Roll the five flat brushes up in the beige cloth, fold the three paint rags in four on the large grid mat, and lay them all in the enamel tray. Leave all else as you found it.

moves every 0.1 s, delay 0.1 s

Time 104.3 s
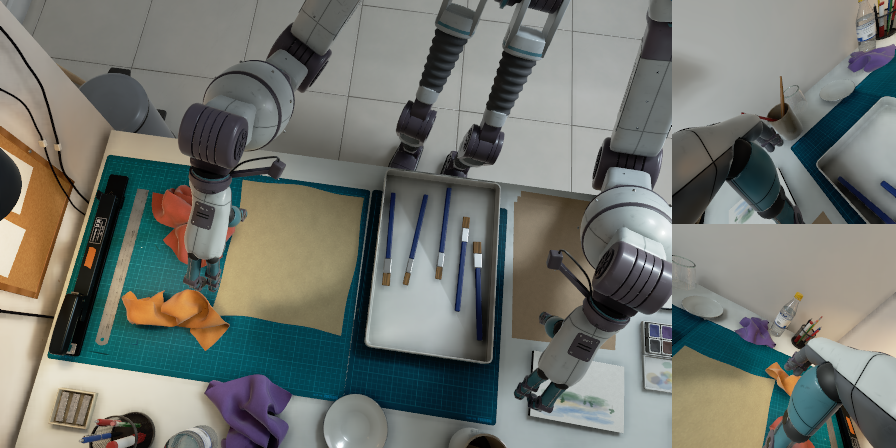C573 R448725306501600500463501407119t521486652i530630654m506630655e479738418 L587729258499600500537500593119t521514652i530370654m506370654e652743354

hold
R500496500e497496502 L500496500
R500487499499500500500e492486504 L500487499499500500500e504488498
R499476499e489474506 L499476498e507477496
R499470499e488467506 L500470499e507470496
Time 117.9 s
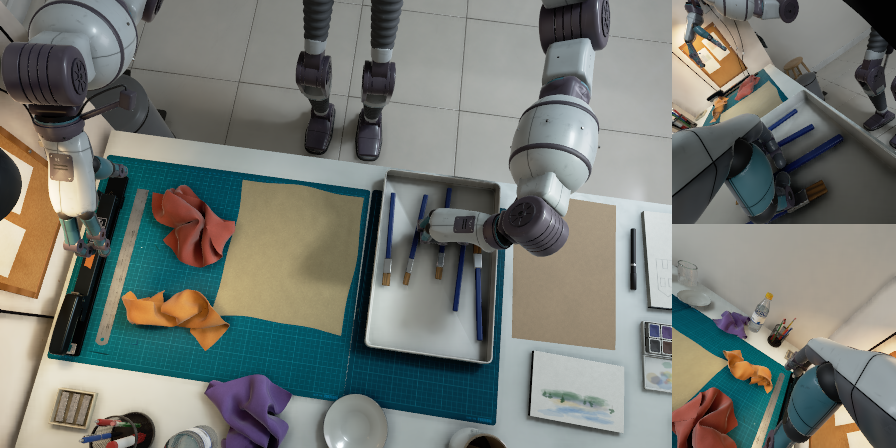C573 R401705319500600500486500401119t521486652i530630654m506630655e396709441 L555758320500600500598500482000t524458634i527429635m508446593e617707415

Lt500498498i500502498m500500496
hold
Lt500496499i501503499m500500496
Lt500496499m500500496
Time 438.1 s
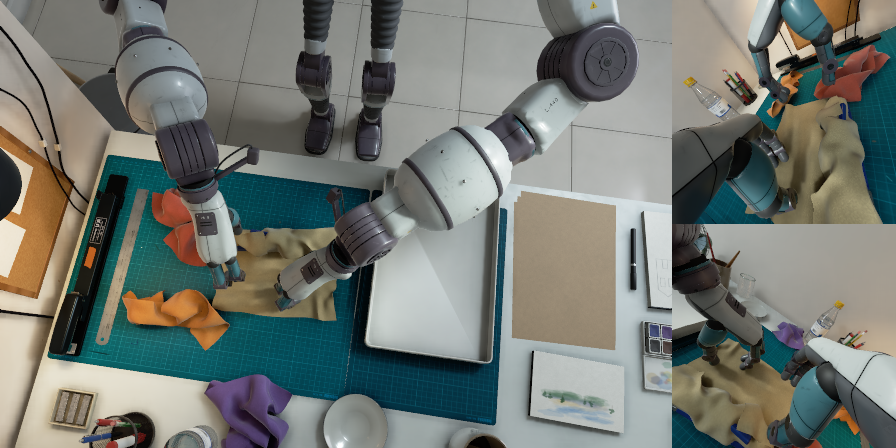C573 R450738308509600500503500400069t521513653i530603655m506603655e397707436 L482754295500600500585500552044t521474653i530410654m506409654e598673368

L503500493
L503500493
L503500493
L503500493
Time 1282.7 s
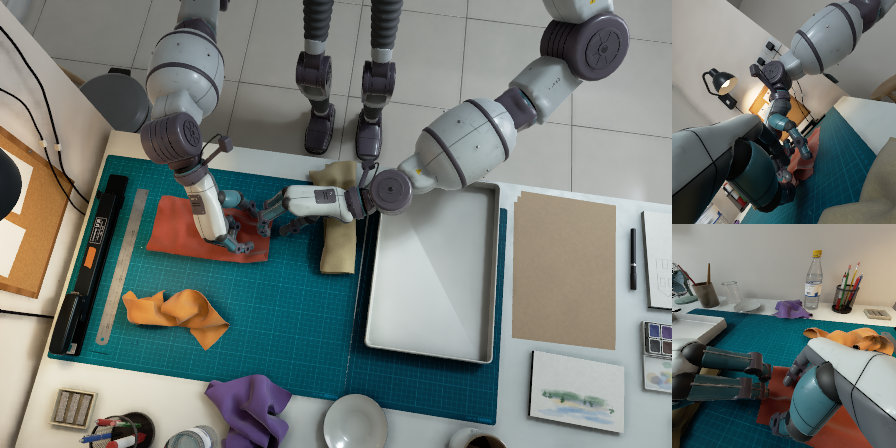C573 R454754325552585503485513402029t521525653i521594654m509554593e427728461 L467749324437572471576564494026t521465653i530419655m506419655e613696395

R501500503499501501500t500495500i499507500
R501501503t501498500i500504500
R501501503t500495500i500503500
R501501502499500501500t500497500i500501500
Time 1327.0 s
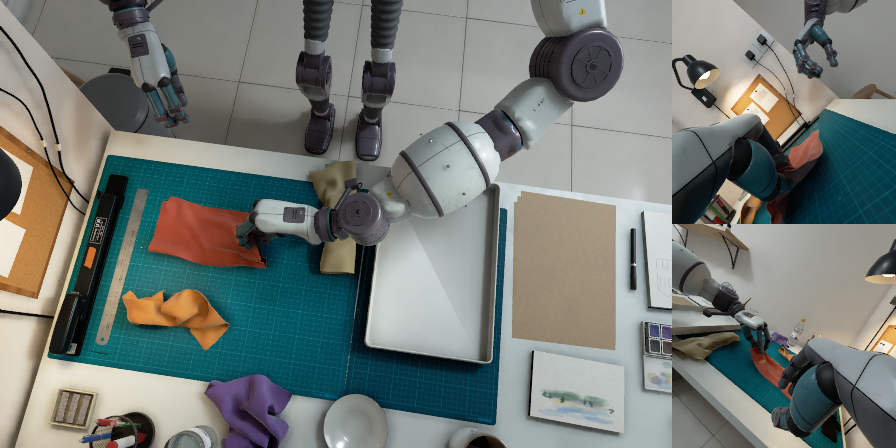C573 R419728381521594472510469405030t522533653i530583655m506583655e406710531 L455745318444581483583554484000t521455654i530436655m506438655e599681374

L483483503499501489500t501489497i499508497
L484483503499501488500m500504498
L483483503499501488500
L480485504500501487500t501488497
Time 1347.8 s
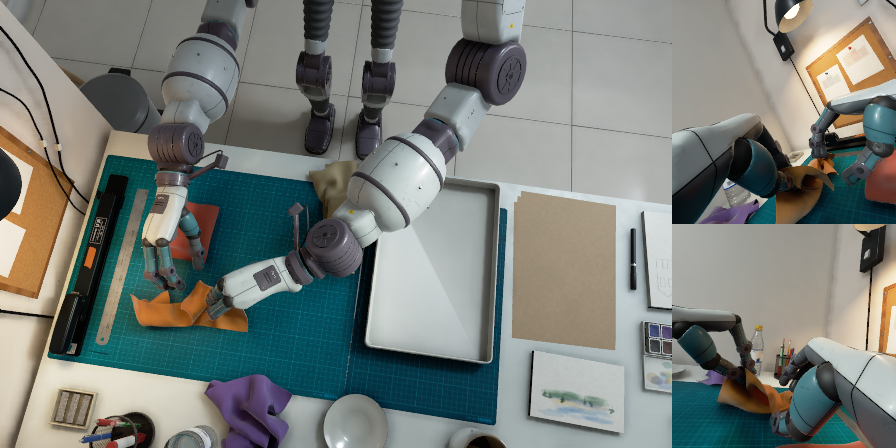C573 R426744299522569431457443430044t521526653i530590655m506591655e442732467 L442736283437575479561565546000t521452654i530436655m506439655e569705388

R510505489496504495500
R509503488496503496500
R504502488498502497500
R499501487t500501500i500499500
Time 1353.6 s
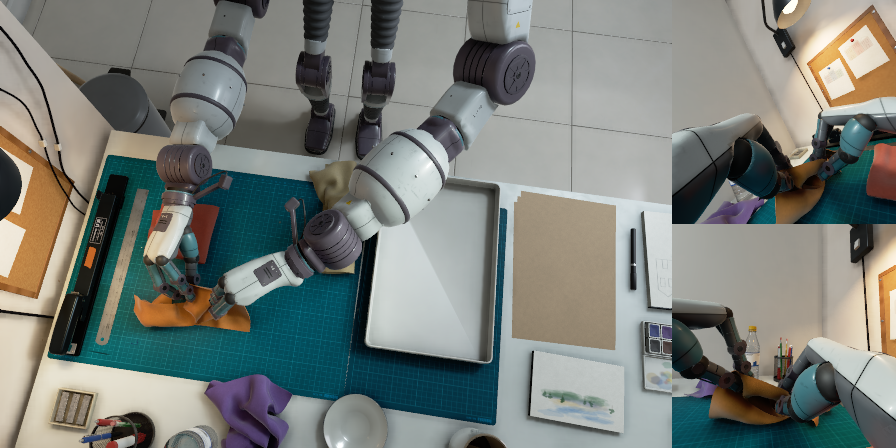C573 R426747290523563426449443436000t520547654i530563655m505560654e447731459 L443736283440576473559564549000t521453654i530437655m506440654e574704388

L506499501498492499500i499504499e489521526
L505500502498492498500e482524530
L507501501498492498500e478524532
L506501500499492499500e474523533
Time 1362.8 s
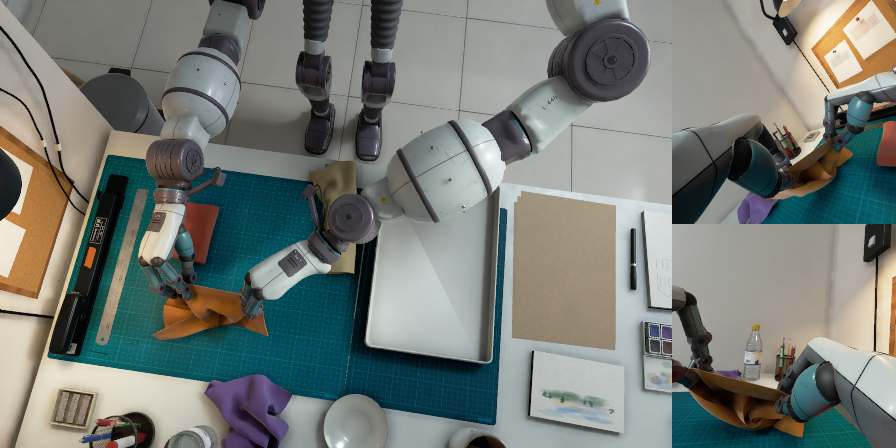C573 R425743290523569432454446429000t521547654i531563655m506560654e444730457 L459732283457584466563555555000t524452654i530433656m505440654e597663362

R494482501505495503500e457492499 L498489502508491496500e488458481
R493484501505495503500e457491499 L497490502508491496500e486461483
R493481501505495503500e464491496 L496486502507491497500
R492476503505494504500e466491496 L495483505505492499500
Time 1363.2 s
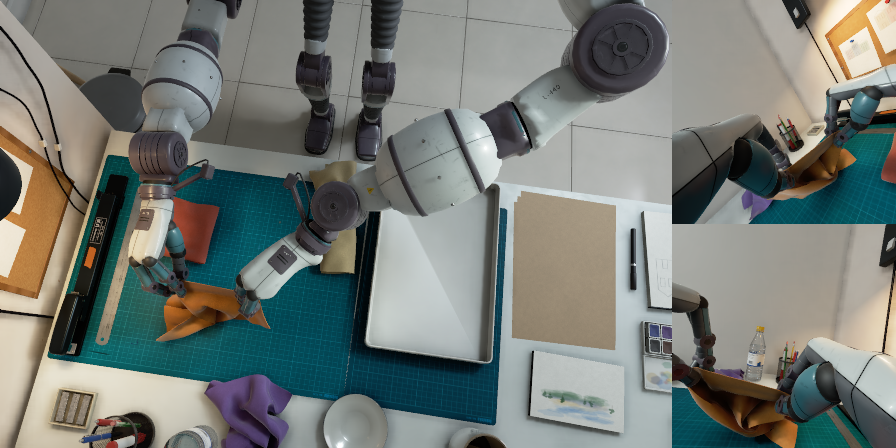C573 R423736291524575438461449423000t521547654i531563655m506560654e431728457 L458728284464589471558545568000t524452654i530433656m505440654e593648355

R490471504504494504500e466489496 L494478506503492500500
R490468505504494503500 L493476506502491501500
R489469505504495503500 L492476505502491501500
R488470505504495503500 L492479506502492502500
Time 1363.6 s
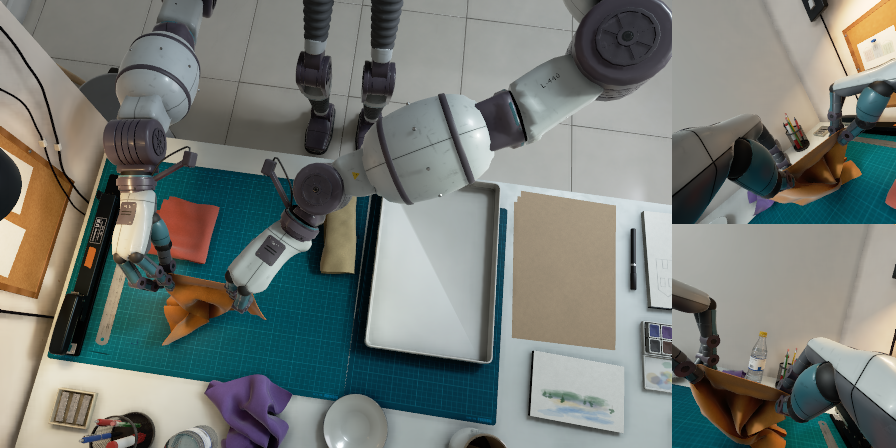C573 R420726292524580445470452418000t521547654i531563655m506560654e418724455 L456719286467590472549542577000t524452654i530433656m505440654e590641352

R489469504504494503500 L492477505502492502500
R489469504504494503500 L493477505502492502500e493491496
R490470505503495503500 L493477506501492501500e493489496
R491475507502496502500 L494478506500494501500e494490496
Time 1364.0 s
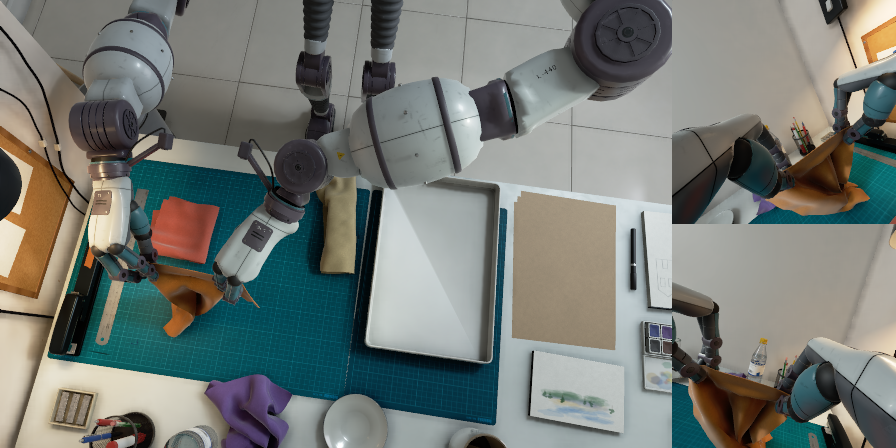C573 R417715294524583450477455414000t521547654i531563655m506560654e406718452 L453712289468590471539540583000t524453654i530433656m505440654e588638351

R493477507502497502500 L495480507500496500500
R493478507 L496480506500497500500
R493477506501498501500 L496479505500497501500
R493478507502497501500 L496481506500496501500
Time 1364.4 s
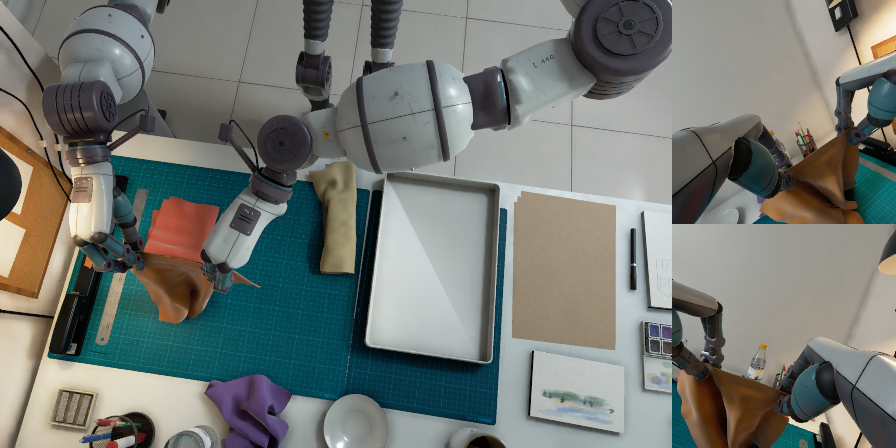C573 R414704297524585454483457411000t521547654i531563655m506560654e399714450 L450702292469590469532540586000t524453654i530433656m505440654e586635350

R493478507502497502500 L496481506500496500500e495491498
R492477507 L495480507500496500500e495489497
R492478507501498501500 L495480506500496501500e495489497
R493480507502498501500 L496482507501497501500
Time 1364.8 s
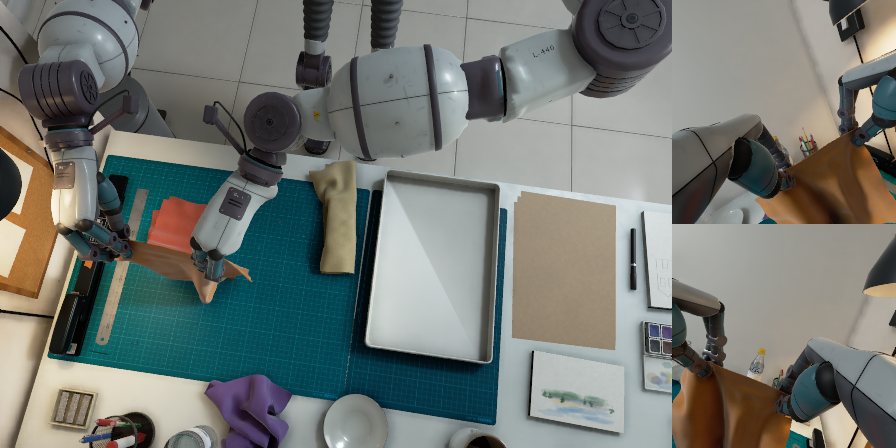C573 R411696300523587456487458410000t521547654i531563655m506560654e393710449 L447694295470590468527540588000t524453654i530433656m505440654e585632349

R494481505501498502500 L497484504500498500500
R496489503 L499492502
hold
hold
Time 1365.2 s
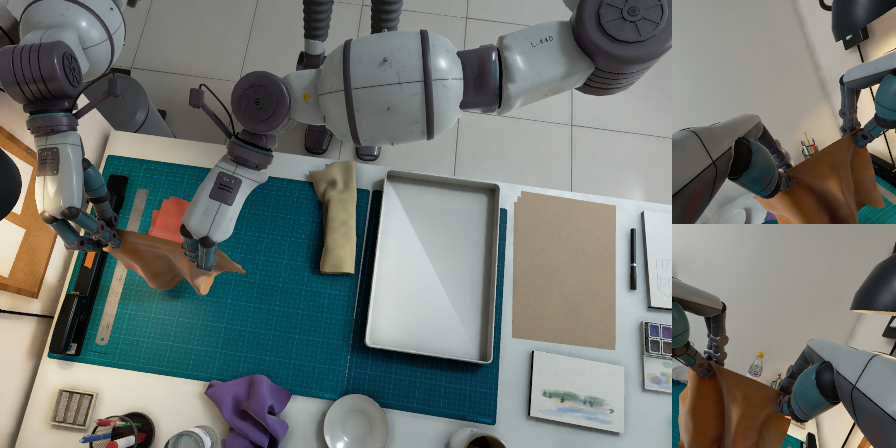C573 R410689302523588458490459409000t521548654i531563655m506560654e388707449 L446688297470590467524540589000t524453654i530433656m505440655e583629348

hold
hold
hold
hold
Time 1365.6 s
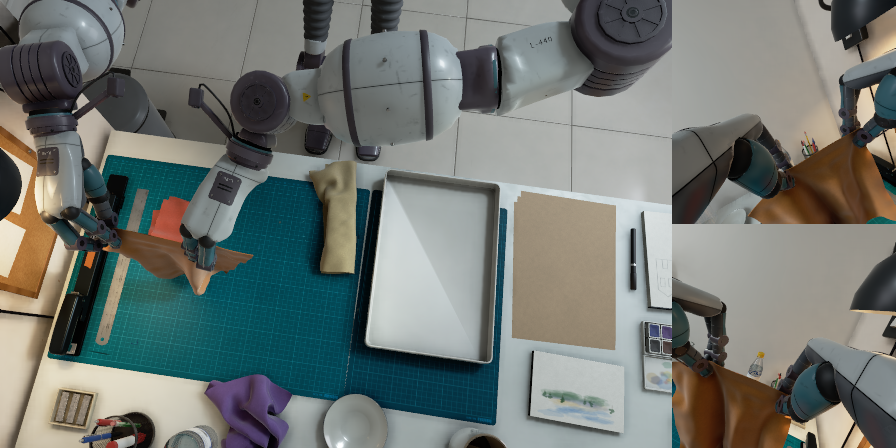C573 R410690302523588458490459409000t521548654i531563655m506560654e388707449 L446688297470590467524540589000t524453654i530433656m505440655e583629348

hold
hold
hold
hold
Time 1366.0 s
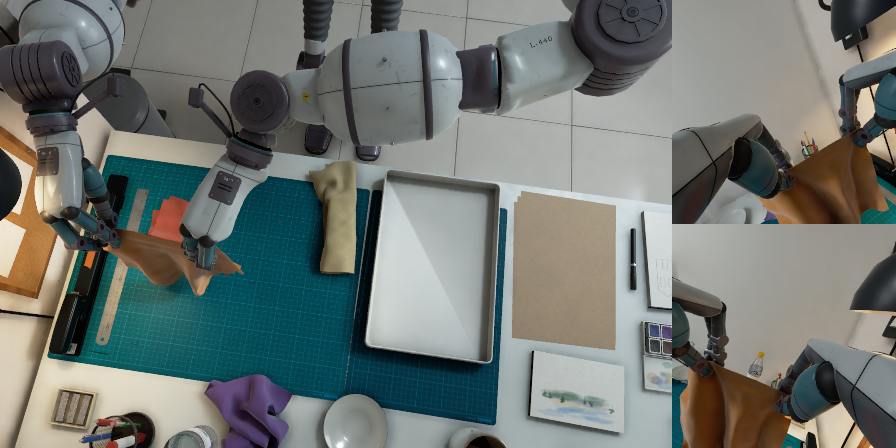C573 R410690302523588458490459409000t521548654i531563655m506560654e388707449 L446688297470590467524540589000t524453654i530433656m505440655e583629348

hold
hold
hold
hold
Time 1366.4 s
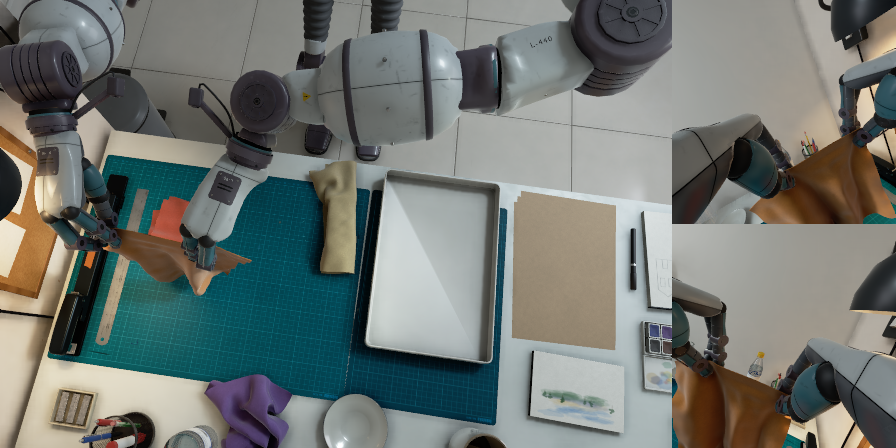C573 R410690302523588458490459409000t521548654i531563655m506560654e388707449 L446688297470590467524540589000t524453654i530433656m505440655e583629348

hold
hold
hold
hold
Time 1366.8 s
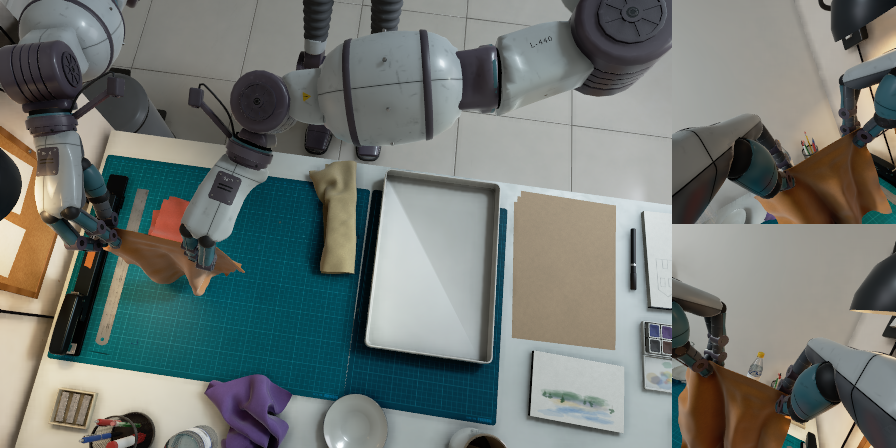C573 R410690302523588458490459409000t521548654i531563655m506560654e388707449 L446688297470590467524540589000t524453654i530433656m505440655e583629348

hold
hold
hold
hold
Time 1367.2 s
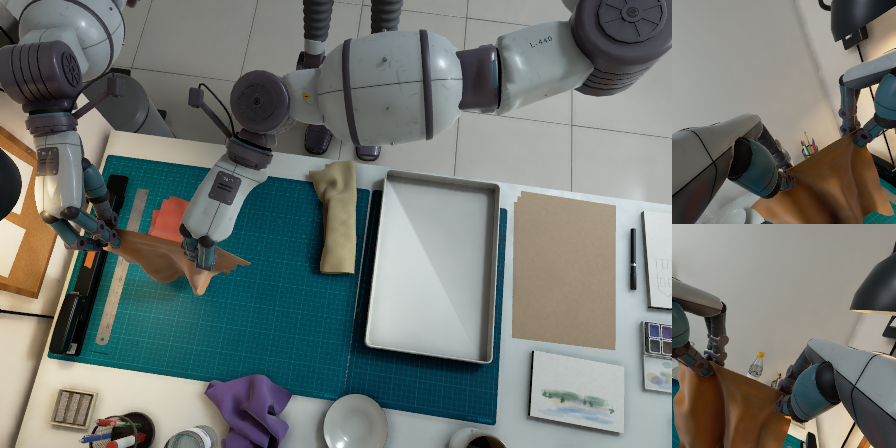C573 R410690302523588458490459409000t521548654i531563655m506560654e388707449 L446688297470590467524540589000t524453654i530433656m505440655e583629348

hold
hold
hold
hold
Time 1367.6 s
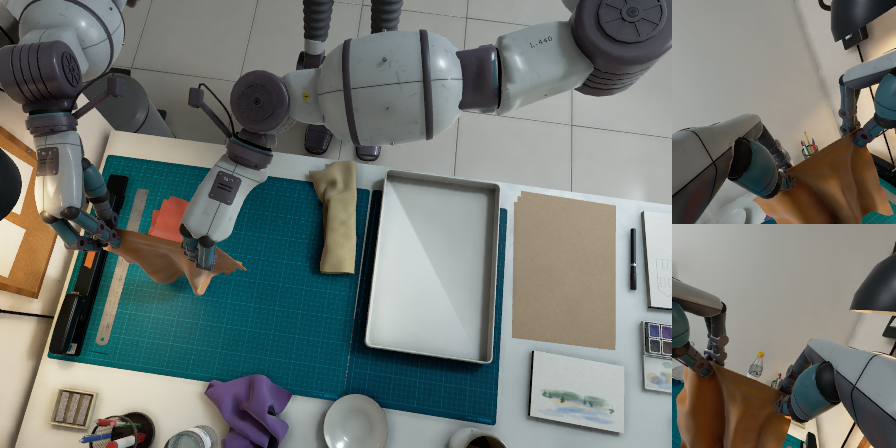C573 R410690302523588458490459409000t521548654i531563655m506560654e388707449 L446688297470590467524540589000t524453654i530433656m505440655e583629348

hold
hold
hold
hold
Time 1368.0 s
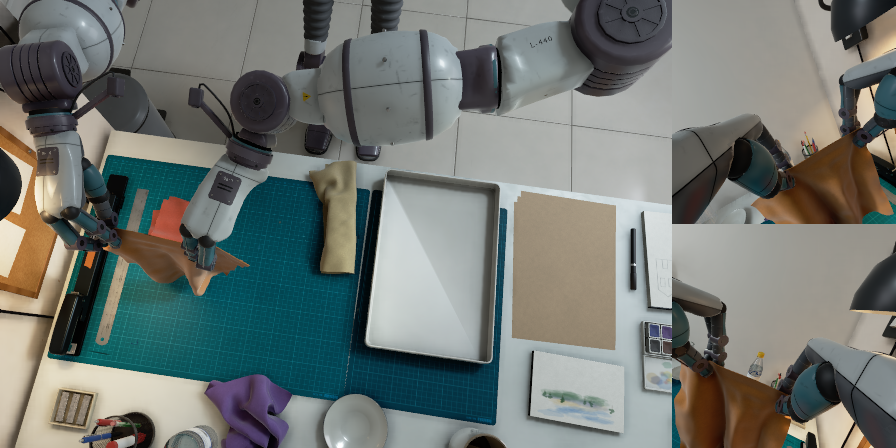C573 R410690302523588458490459409000t521548654i531563655m506560654e388707449 L446688297470590467524540589000t524453654i530433656m505440655e583629348

hold
hold
hold
hold
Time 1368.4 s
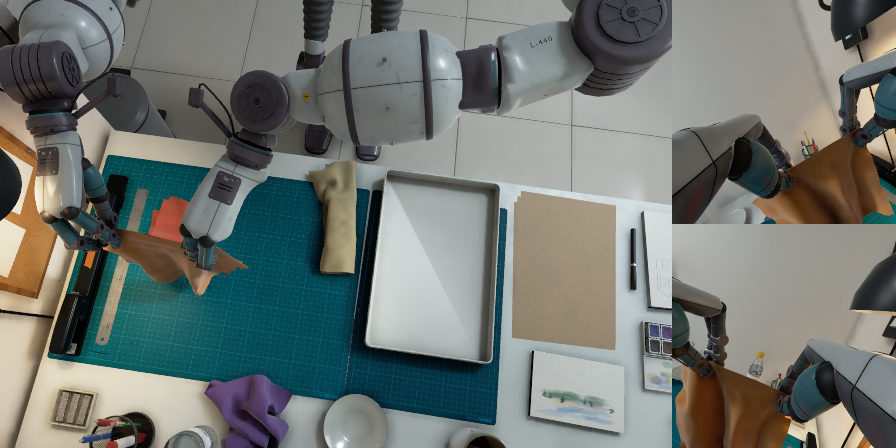C573 R410690302523588458490459409000t521548654i531563655m506560654e388707449 L446688297470590467524540589000t524453654i530433656m505440655e583629348

hold
hold
hold
hold
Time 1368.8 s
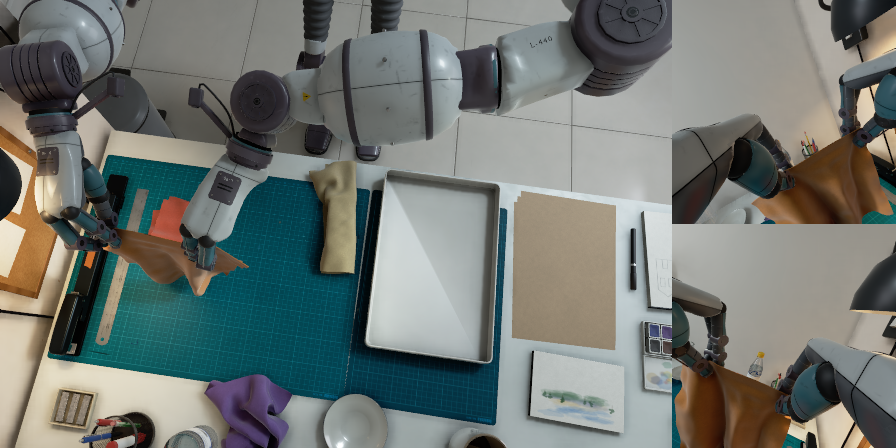C573 R410690302523588458490459409000t521548654i531563655m506560654e388707449 L446688297470590467524540589000t524453654i530433656m505440655e583629348

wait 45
Re512506496
R498499500e525513492
Re532516489
Re533516488 L502500498
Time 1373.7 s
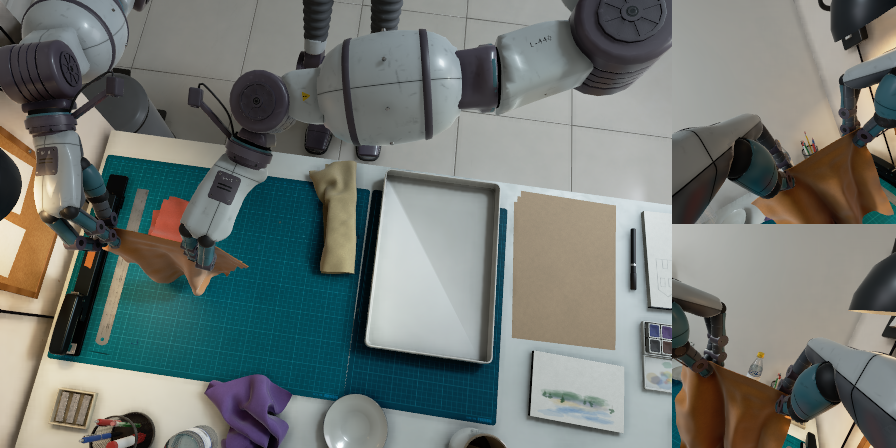C573 R410689302523588458490459409000t521548654i531563655m506560654e393710447 L446688297470590467524540589000t524453654i530434656m505440655e583629348

Re533514487
Re534512486
Re534511485
Re535509485
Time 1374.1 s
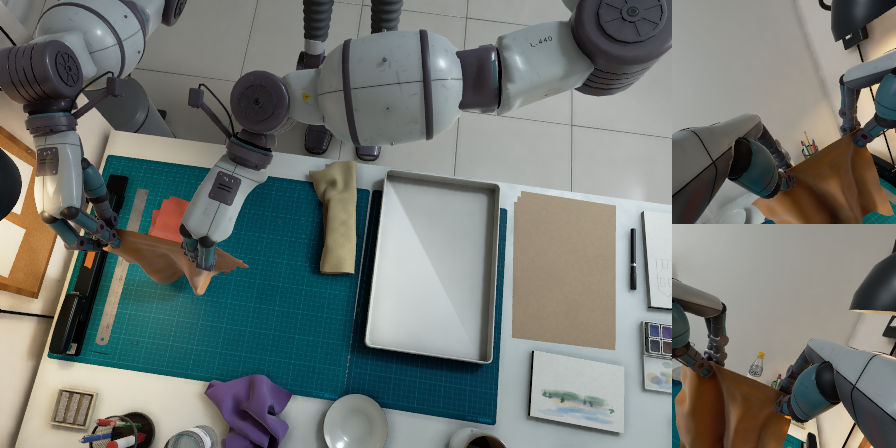C573 R410689302523588458490459409000t521548654i531563655m506560654e407716443 L446688297470590467524540589000t524453654i530434656m505440655e583629348

Re532507486
hold
hold
hold
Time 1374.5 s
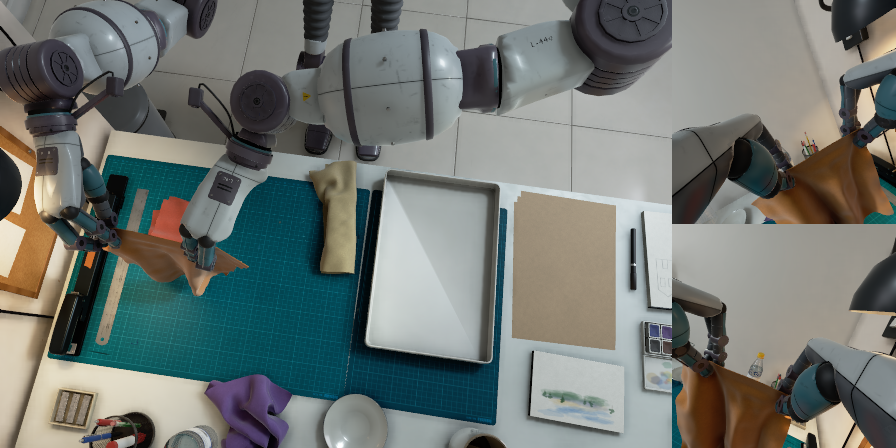C573 R410689302523588458490459409000t521548654i531563655m506560654e419719438 L446688297470590467524540589000t524453654i530434656m505440655e583629348

hold
hold
hold
hold
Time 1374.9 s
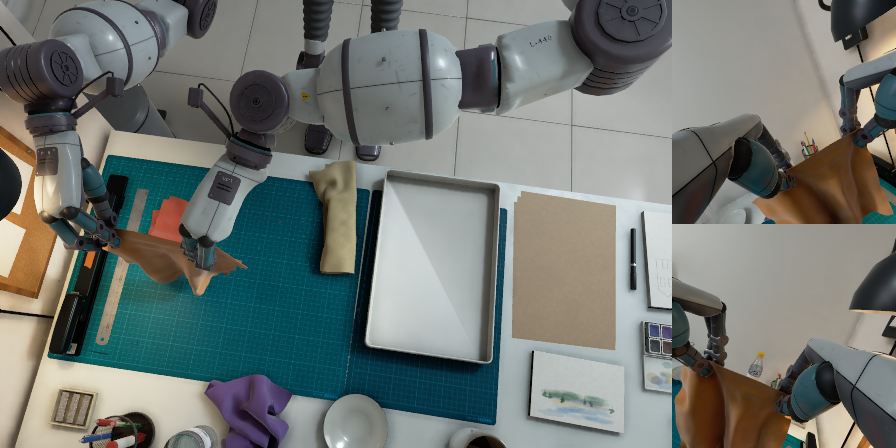C573 R410690302523588458490459409000t521548654i531563655m506560654e419719438 L446688297470590467524540589000t524453654i530434656m505440655e583629348

hold
hold
hold
hold
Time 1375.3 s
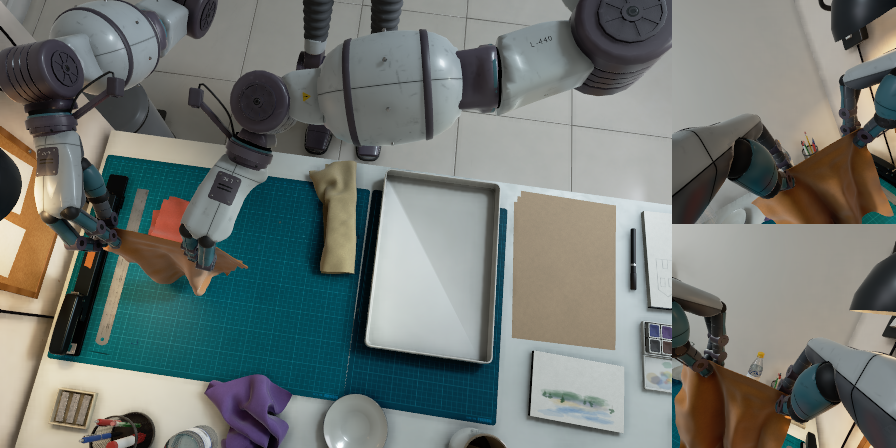C573 R410690302523588458490459409000t521548654i531563655m506560654e419719438 L446688297470590467524540589000t524453654i530434656m505440655e583629348

hold
hold
hold
hold
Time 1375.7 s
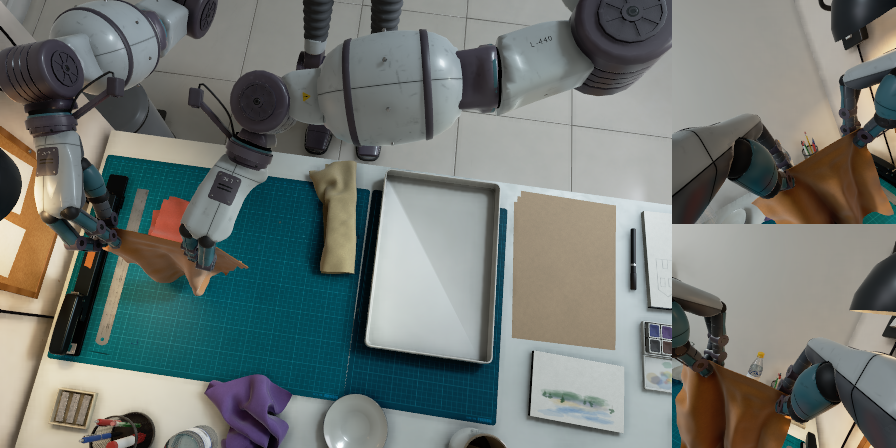C573 R410690302523588458490459409000t521548654i531563655m506560654e419719438 L446688297470590467524540589000t524453654i530434656m505440655e583629348

hold
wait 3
L503500498500499500500t498490497
L504500498t498491497i499510497
L504500498t497492498i499509497
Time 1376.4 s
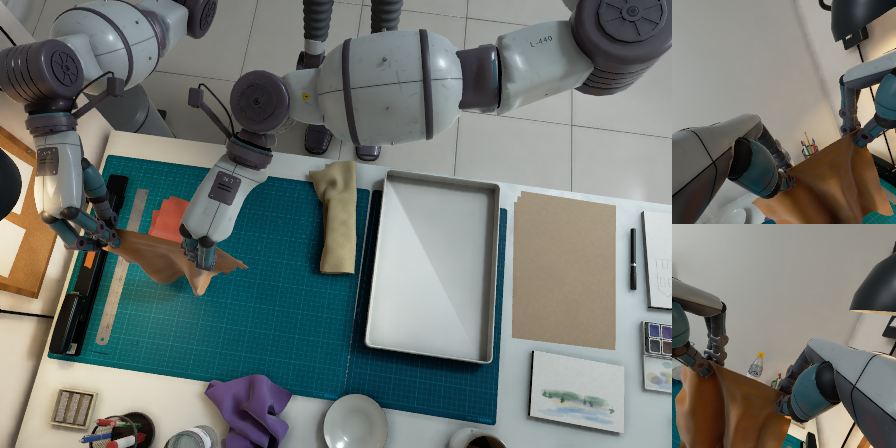C573 R410690302523588458490459409000t521548654i531563655m506560654e419719438 L446688297470590467523540589000t524453654i530434656m505440655e583629348

L505500498500499500500t497493498m500501499
L505500498i500508498
L505500498499499500500
L507500498499499500500t497493498
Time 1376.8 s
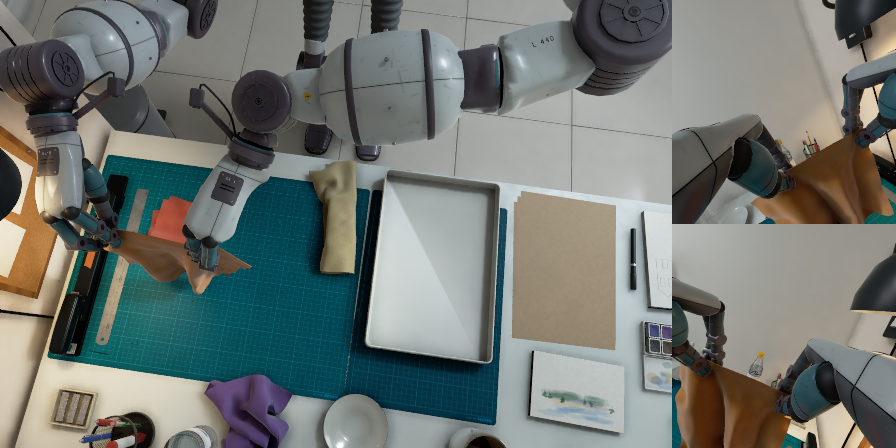C573 R410690302523588458490459409000t521547654i531563655m506560654e419719438 L447688297470590467522540589000t524454655i530434656m505439655e583629348

R497499500 L509500498500498500500i499507498
L510500498
L509500498500498500500
L510501498
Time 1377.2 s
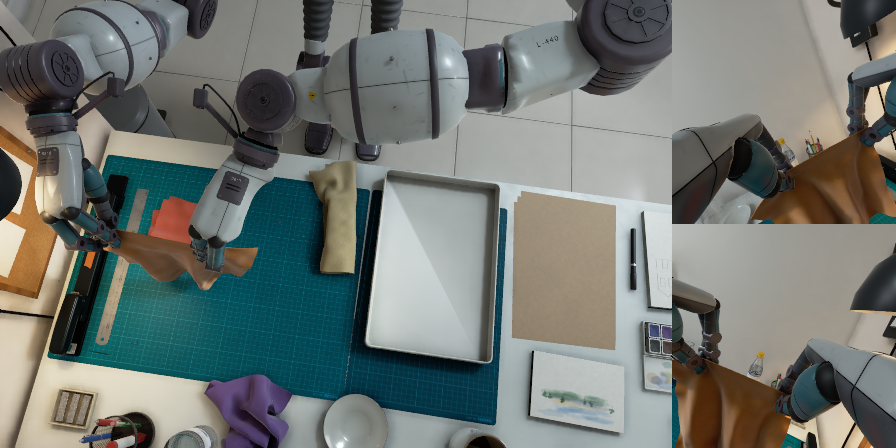C573 R410690302523588458490459409000t521547654i531563655m506560654e419719438 L449688297471590467520540589000t523454655i530435656m505440654e585630349

L510501497500498499500e506497501
L510501497t497493498e506496501
L509500498500499500500e506498501
L510501498500498500500
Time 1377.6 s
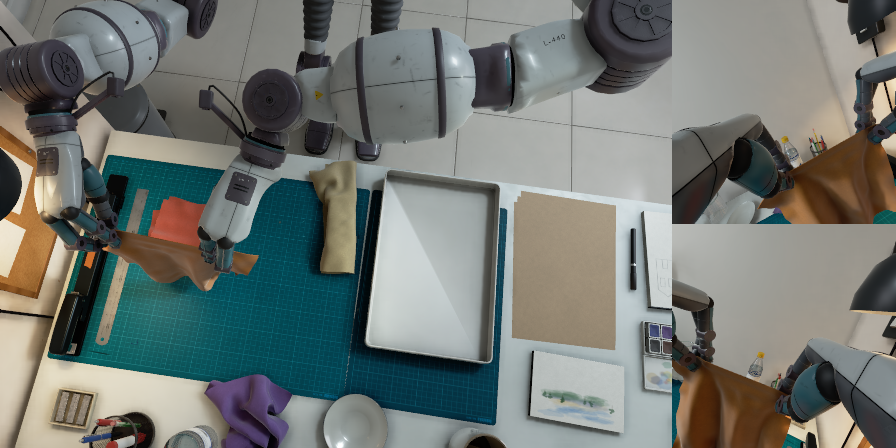C573 R410689302523588458490459409000t521547654i531563655m506560654e419719438 L452688296472590466519540590000t523453654i530435656m505440654e587629349

L510501497m501501500
L509499497499498500500
L510500497
L510501498500498500500
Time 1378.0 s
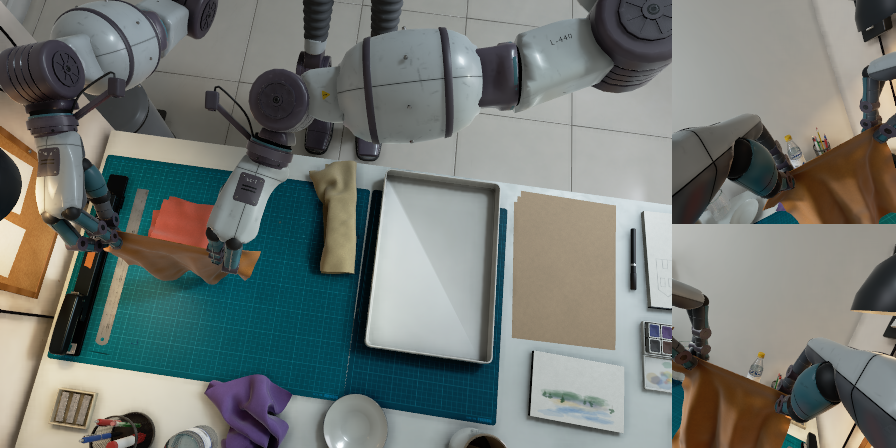C573 R410690302523588458490459409000t521547654i531563655m506560654e419719438 L455688296472589465516540590000t523453654i530435656m506439655e589630350

L509500498
L509500498500498499500
L510501497
hold
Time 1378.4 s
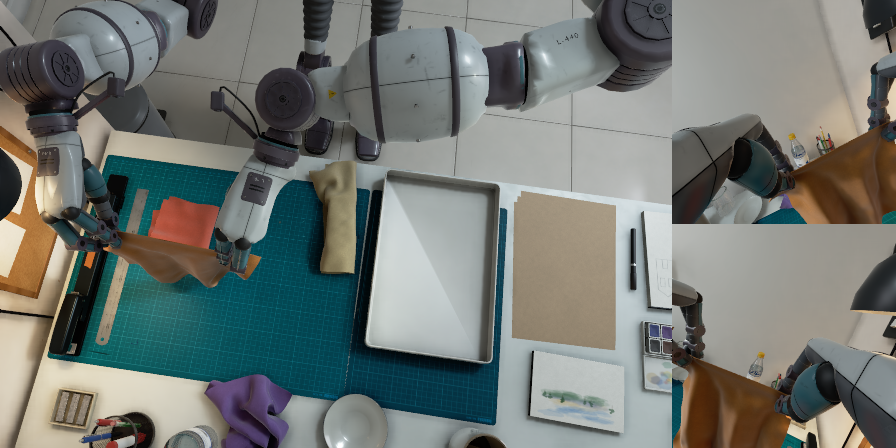C573 R410690302523588458490459409000t521547654i531563655m506560654e419719438 L458688295473589465515540590000t524454655i530435656m506439655e591630350

L505501498
Le501497500
hold
hold
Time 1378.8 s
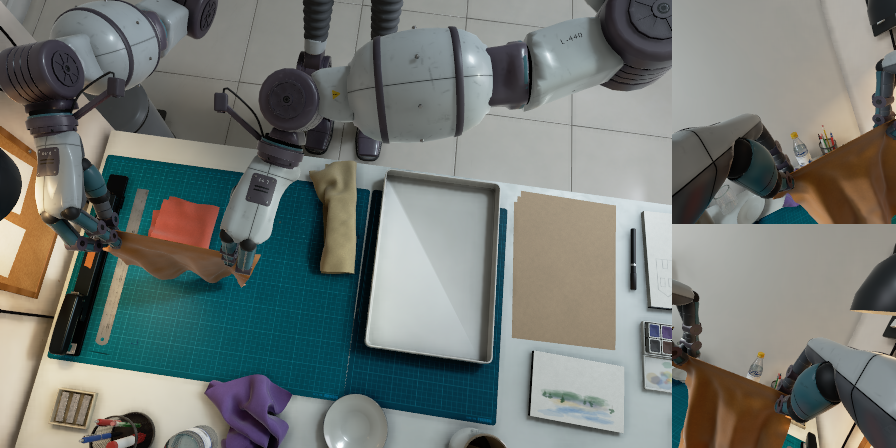C573 R410690302523588458490459409000t521547654i531563655m506560654e419719438 L460688295474590465514540591000t523454655i530435656m506439655e592630350

hold
hold
hold
hold
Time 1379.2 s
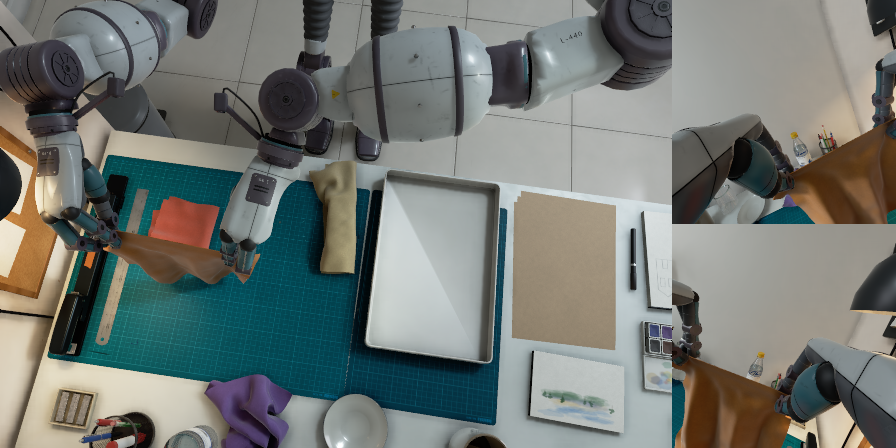C573 R410690302523588458490459409000t521547654i531563655m506560654e419719438 L459688295474590465514540591000t523454655i530435656m506439655e592629350

hold
hold
hold
hold
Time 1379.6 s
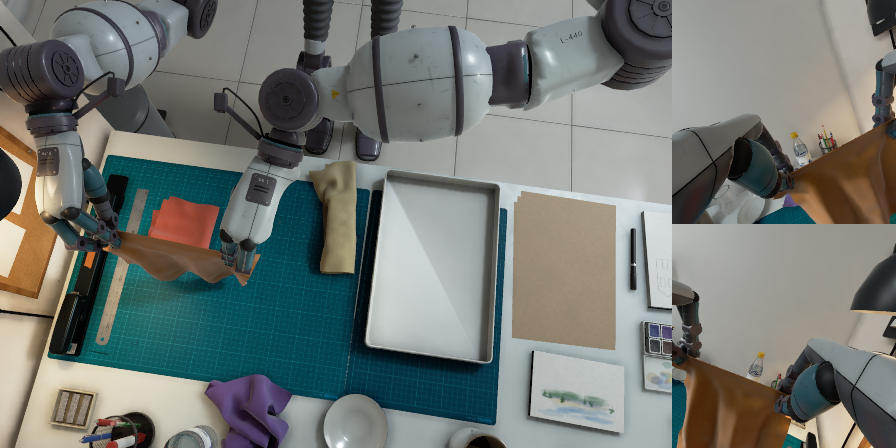C573 R410690302523588458490459409000t521547654i531563655m506560654e419719438 L459688295474590465514540591000t523454655i530435656m506439655e592629350

hold
hold
hold
hold
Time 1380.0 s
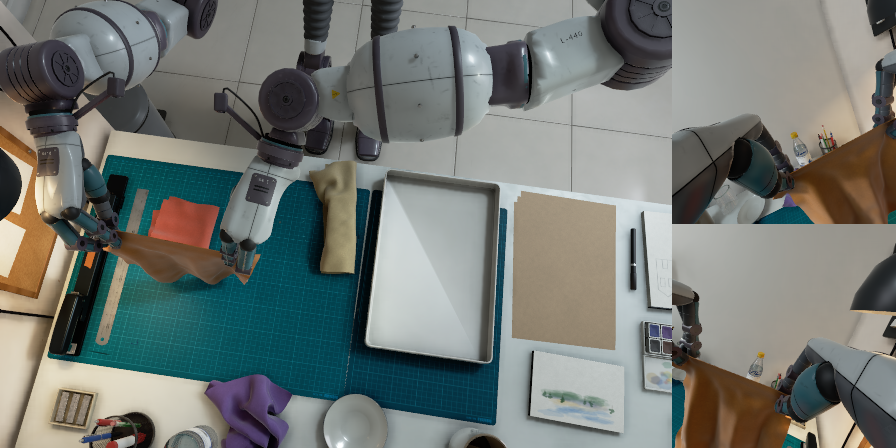C573 R410690302523588458490459409000t521547654i531563655m506560654e419719438 L460688295474590465514540591000t523454655i530435656m506439655e592629350

hold
hold
hold
hold
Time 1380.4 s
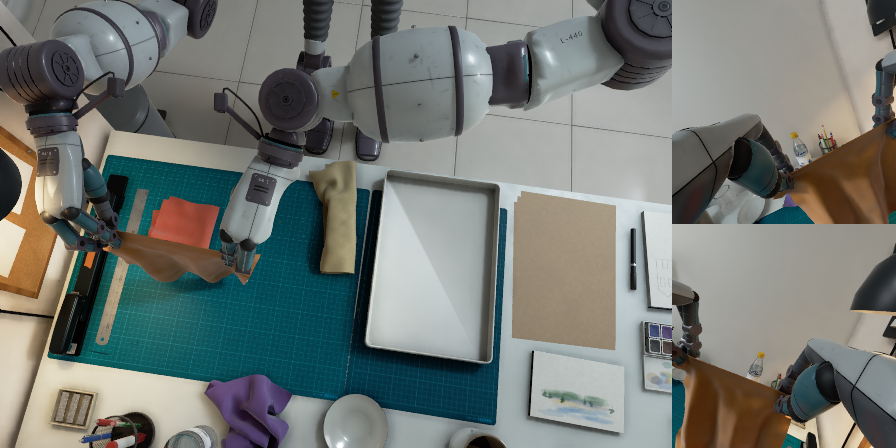C573 R410690302523588458490459409000t521547654i531563655m506560654e419719438 L459688295474590465514540591000t523454655i530435656m506439655e592629350

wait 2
L501500499t498492498
Lt499489497i499509497m500502499
L501500499t499484495i499512496m500504498
L500500499
hold
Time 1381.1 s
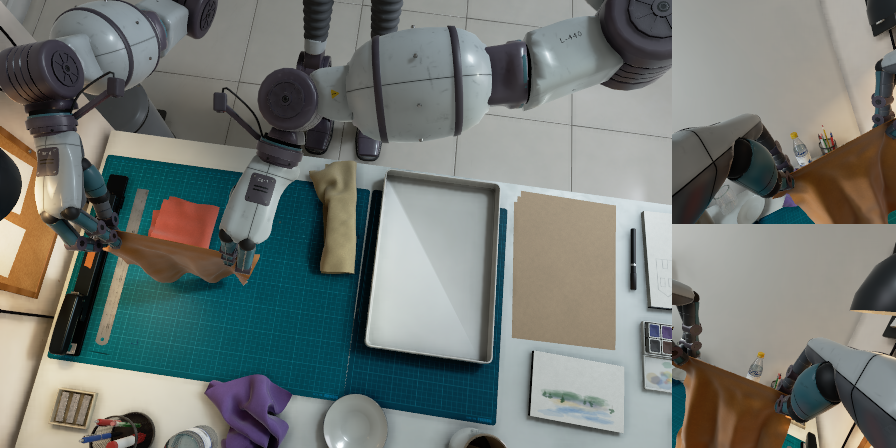C573 R410690302523588458490459409000t521547654i531563655m506560654e419719438 L459688295474590465514540591000t523453655i530435656m506440654e592629350

Lt499484494
hold
L501500499
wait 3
R497501501502500500500 L499502499502500500500
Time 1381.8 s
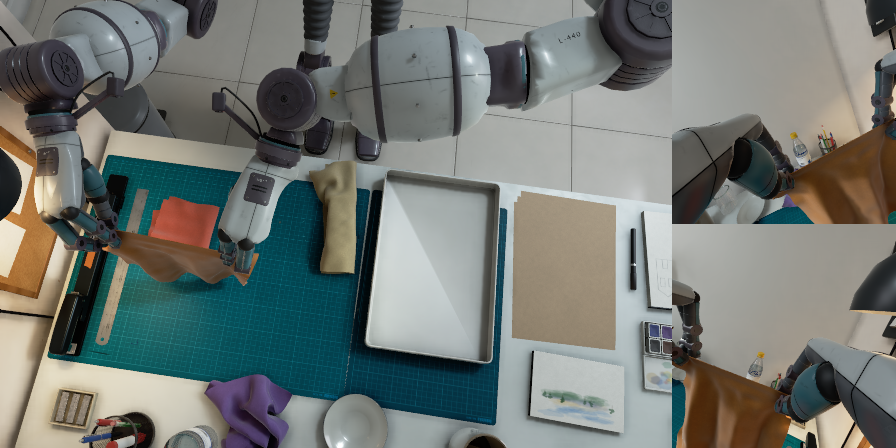C573 R410690302523588458490459409000t521547654i531563655m506560654e419719438 L459688295474590464514540591000t524453654i530436655m506441654e591629350

R495503501504501501500 L498504500504500500500
R494504501505501501500 L497505501505500499500
R495505502505500501500 L497506501504500499500
R495504502505500501500 L497505500504500499500
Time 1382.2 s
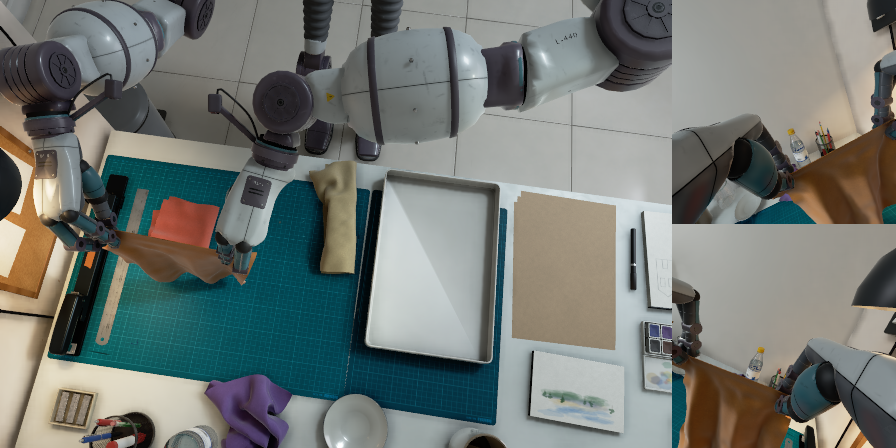C573 R409691303522590462489463408000t521547654i531563655m506560654e418718437 L458690296474591469514536592000t524453654i530436655m506441654e590629350

R494504502505501501500 L497506501505500499500
R494504502505501501500 L497505501505500499500e495496498
R495505502506500501500 L497506501505500500500e495496498
R495504502506500501500 L497505500505500500500e495498499
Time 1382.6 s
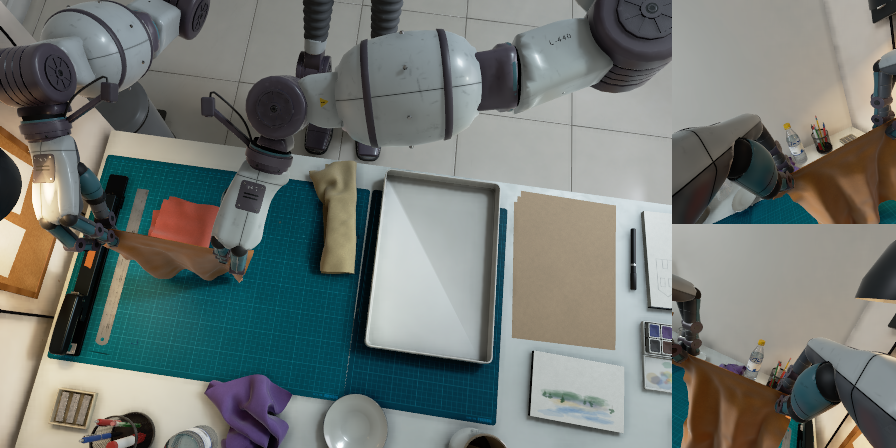C573 R407693304520593469489470405000t521547654i531563655m506560654e415717436 L456692297475594475514529595000t524453654i530436655m506441654e588629349

R495504501505501501500 L496505500505500499500
R495504502505501501500e498497495 L496505501505500499500
R495505502505500501500 L497505501504500499500
R496502501503500501500 L499503500
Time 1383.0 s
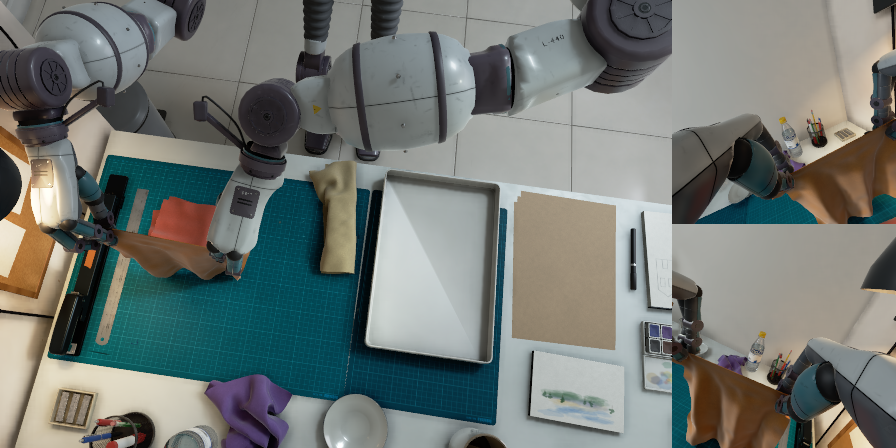C573 R405696305519595476489477403000t521548654i531563655m506560654e414715434 L454695298476595482514521597000t524453654i530436655m506441654e585628349

L500500499501500500500
hold
hold
hold
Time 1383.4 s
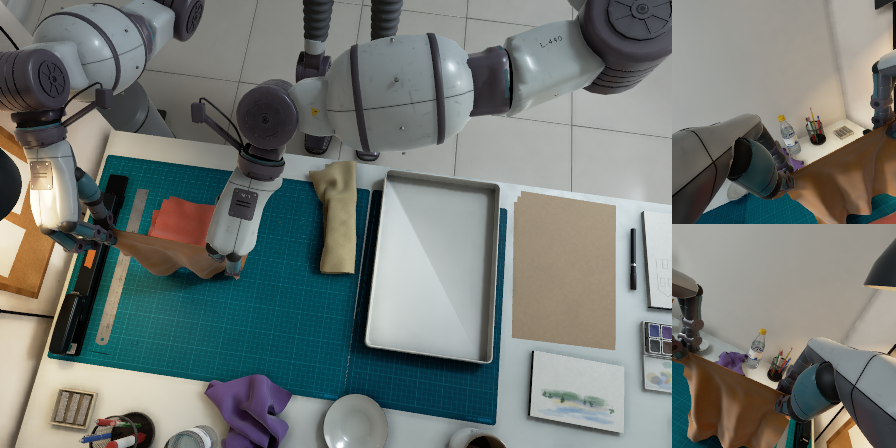C573 R405696305519596477489479403000t521548654i531563655m506560654e413715433 L454695298476596484514520597000t524453654i530436655m506441654e585629349

hold
hold
hold
hold
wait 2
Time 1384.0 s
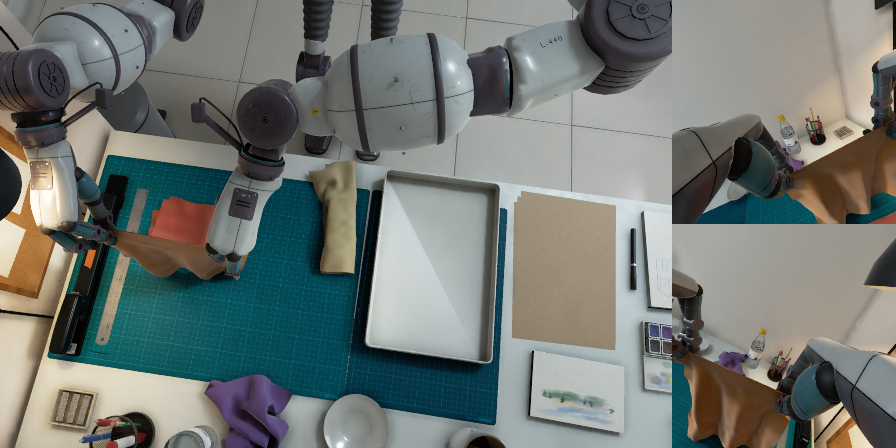C573 R405696305519596477489479403000t521548654i531563655m506560654e413715433 L454695298476596484514520597000t524453654i530436655m506441654e585629348

hold
hold
R498503496 L500503495
R497506492501500500500 L500507491
R497508490 L499509489501500500500
